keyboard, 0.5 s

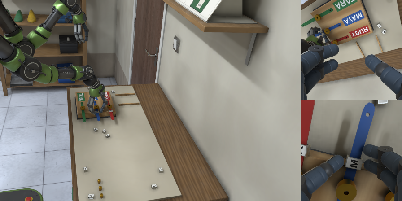R -206 888 1347, 7 97 -21, -80 -7 -59, 26, tips 0 -19 144, 12 24 148, -12 24 147. L -324 568 1578, 23 96 -18, 28 11 95, 35, tips 0 27 145, 12 -25 147, -12 -26 146. Base. Camera 957, 5 51 86, 100 -10 0

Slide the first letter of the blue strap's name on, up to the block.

R> r1 z16 thumb 0 -6 0 index 0 -1 -1 middle 0 -1 -1
